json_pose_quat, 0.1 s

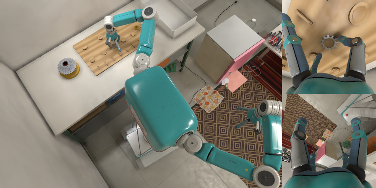R 376 -304 282, 0 0 -100, 0 100 0, 126, tips 0 -73 123, 72 0 123, 0 72 123, -72 0 123. L 22 661 55, -1 -3 -100, -99 -11 1, 62, tips 0 38 123, 96 0 109, 0 -38 123, -96 0 109. Base. Camera -237 -268 1332, 17 33 -93, 87 -49 -1
{"right": {"position": [0.376, -0.304, 0.282], "rotation": [0.000, -0.001, -1.000, -0.001], "gripper": 0.126, "thumb": [0.000, -0.073, 0.123], "index": [0.072, 0.000, 0.123], "middle": [0.000, 0.072, 0.123], "ring": [-0.072, 0.000, 0.123]}, "left": {"position": [0.022, 0.661, 0.055], "rotation": [0.012, 0.744, -0.668, 0.006], "gripper": 0.062, "thumb": [0.000, 0.038, 0.123], "index": [0.096, 0.000, 0.109], "middle": [0.000, -0.038, 0.123], "ring": [-0.096, 0.000, 0.109]}, "base": [0.000, 0.000, 0.000]}

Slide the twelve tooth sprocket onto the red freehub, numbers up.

{"left": {"position": [0.021, 0.661, 0.056], "rotation": [0.008, 0.791, -0.612, 0.004]}}
